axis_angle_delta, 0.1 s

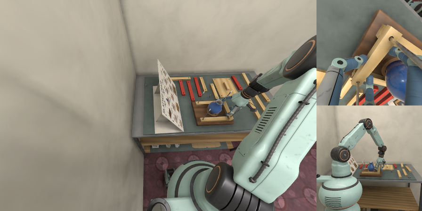R 413 -294 75, 1 14 -99, 0 99 14, 58, tips 0 -13 145, 42 26 147, -42 26 147. Base. Camera 38 206 737, 54 -3 -84, -5 -100 0

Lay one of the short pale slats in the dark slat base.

position: 0.0 0.0 0.0; rotation: -0.79 -0.39 -0.46 0.1; gripper: 4.3; thumb: 0.0 0.1 -0.2; index: 0.3 0.0 0.0; middle: -0.3 0.0 0.0
